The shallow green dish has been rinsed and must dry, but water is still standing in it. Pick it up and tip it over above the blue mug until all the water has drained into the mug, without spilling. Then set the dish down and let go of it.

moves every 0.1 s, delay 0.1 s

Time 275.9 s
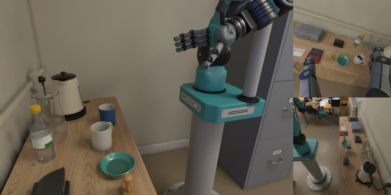C522 R533519384415543470456471585106t500436622i519562623m500562623r481562623

hold
R498503499502499500500t500503500i500496500m500496500r500496500
R496507498505497501500t500507500i500493500m500493500r500493500
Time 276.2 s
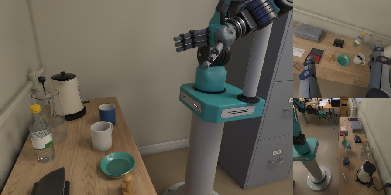C522 R532520384415544470455470584106t500437622i519561623m500561623r481561623

R491514496510493502500t500510500i500490500m500490500r500490500
R485523494516489502500t500510499i500490499m500490499r500490499
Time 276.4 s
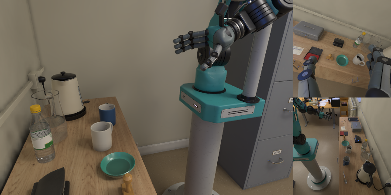C522 R531522383416544469452464580098t500443622i519555624m500555624r481555624

R481532493520485502500t500509499i500490499m500490499r500490499
R479538494523483502500t500508500i500490500m500490500r500490500
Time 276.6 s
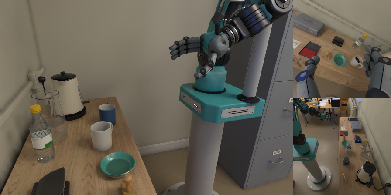C522 R527529381418547468445452568085t500448622i519548623m500548623r481548623

R478541496524481501500t500507500i500490500m500490500r500490500
R477544499524480501500t500506500i500489500m500489500r500489500
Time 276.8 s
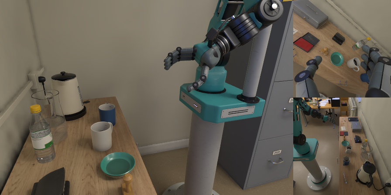C522 R522538380422552466438440551076t500452622i519543623m500543623r481543623

R477546503523479500500t500507500i500488500m500488500r500488500
R478548506522478500500t500508499i500488500m500488500r500488500
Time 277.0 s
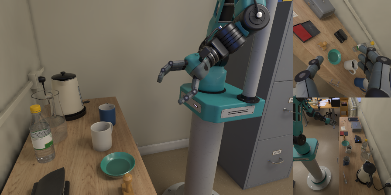C522 R517548380427558464432433529066t500455622i519536623m500536623r481536623

R478549510520476500500t500509499i500495500m500495500r500495500
R478550513518475500500t500510500i500495500m500495500r500495500
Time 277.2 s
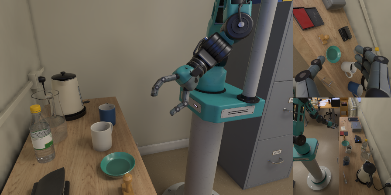C522 R513559382433564461429430507056t500460622i519530623m500530623r481530623

R477551519516474501500t500510500
R476552524513474503500t500510500i500497500m500497500r500497500
